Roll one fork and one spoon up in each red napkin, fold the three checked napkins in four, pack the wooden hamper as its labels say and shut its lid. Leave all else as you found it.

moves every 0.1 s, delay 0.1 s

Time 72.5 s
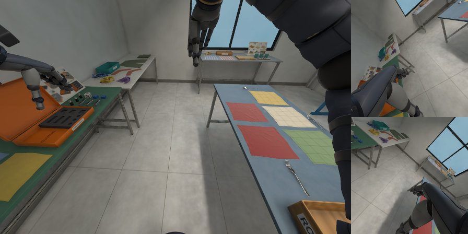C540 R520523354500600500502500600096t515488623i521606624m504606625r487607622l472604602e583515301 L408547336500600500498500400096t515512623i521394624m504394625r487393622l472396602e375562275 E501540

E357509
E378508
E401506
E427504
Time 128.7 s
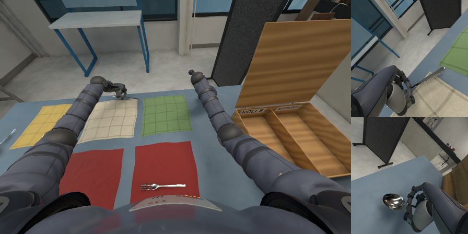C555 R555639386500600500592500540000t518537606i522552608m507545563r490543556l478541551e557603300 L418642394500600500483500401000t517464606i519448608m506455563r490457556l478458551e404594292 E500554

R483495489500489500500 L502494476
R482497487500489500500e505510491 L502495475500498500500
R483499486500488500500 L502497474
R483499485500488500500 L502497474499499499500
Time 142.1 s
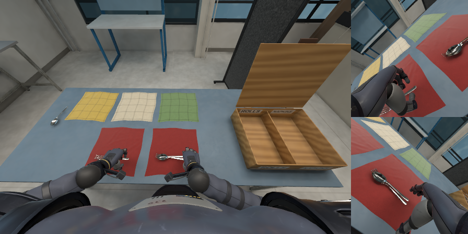C555 R518660291500600500495500600096t515488623i521606624m504606625r488607622l472605602e594625236 L436660294500600500488500401016t518474611i517430615m506457579r490461569l479461560e372582224 E500554

Lt499522502i505483500m500456520r497439534l492435530
Lt497510499i504494499m501476502r500454508l493448509
Lt498504499m500489499r501480498l498473495
Ll500490495
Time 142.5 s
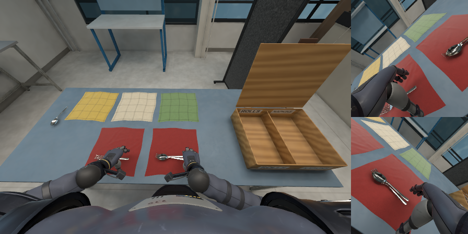C555 R518660291500600500495500600096t515488623i521606624m504606625r488607622l472603603e594625236 L436660294500600500488500401096t517510624i520395624m504403626r487406624l473414609e372582224 E500554

R501501499t500501500i500496501m500499500r500496500l500499501 L503501499t499498500i500501500m499500500r500501499l500496498
R504503498500499500500t500509503i499492503m500497501 L510503498500501500500t500491502i500504501m500505500
R507505497500498500500t500505501i500492501m500494500r500496500l500496502 L518505496500502500500t500496501i500504500m500505500r500504500l499502501
R509507496t500506501i500495500r500496500l500498501 L524506495500502500500t500495500i500501499m500505500r500504500l500504502
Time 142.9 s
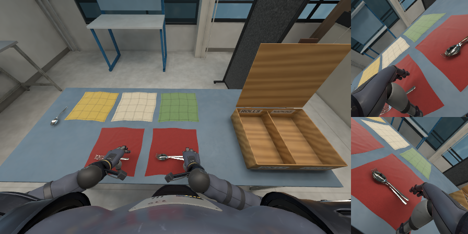C555 R519660290500600500494500600096t515491624i521602625m504605625r488604622l472602604e595625235 L437660294500600500488500401094t515508624i521400626m504397625r487397622l472399604e373584224 E500554

R510508495500498500500t500510500i500492499m500490500r500490500l500494503 L528508494500502500500t500494500i500505499m500511500r500510500l500508504
R511509494t500504500i500496500m500489500r500489500l500494503 L531509494500503500500t500496500m500505500r500511500
R511509494500498500500t500507499i500491500m500488500r500489500l500493503 L532509494500503500500t500491500i500505498m500509500r500511500l501508503
R511510494500498500500t500509499i500495500m500490500r500490500l501490503 L532509493500503500500t500489500i500507499m500505500r500510500l501507502e523527497
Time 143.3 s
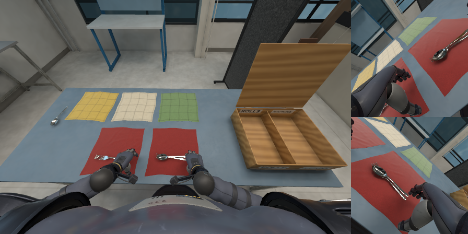C555 R523664288500600500491500600077t515501625i521592625m504594625r488594622l472596607e600622233 L449664291500600500484500401079t515501625i521408627m504407625r487407622l472406607e381596221 E500554

R511510494500498500500t500511500i500490500m500491500r500491500l501490502 L531509493t500489500i500510500m500511500r500508500l500509501e522525498
R510509494500498500500t500503500i500498500m500499500 L530508494500502500500t500489500i500511500m500511500l500505500e523523497
R509507495500498500500t500511500i500493500m500497500r500495500l500494500 L527508495500502500500i500504500m500503500r500503500l500503500
R508506496500498500500t500504500m500495500r500495500 L523507495500502500500t500501500m500501500
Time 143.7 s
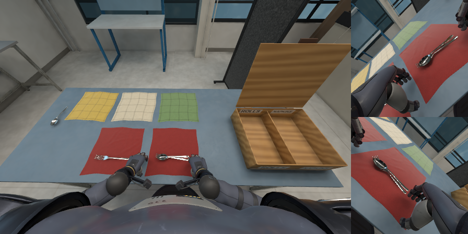C555 R527668286500600500488500599058t515510624i521583626m504583625r488582622l473584610e606618231 L462667288500600500481500402055t515488625i521418626m504418625r487417622l473416609e391607219 E500554

R506505497t500504500m500495500r500495500l500497500 L517505496500502500500t500497500i500505500m500505500r500505500l500504500
R503503498t500503500i500495500m500495500r500495500l500497500 L508502498i500505500m500505500r500505500
R501501499i500495500m500495500l500497500 Li500505500m500505500r500505500l500503500
Rt500504500l500497500 Lm500501500r500504500l500504500
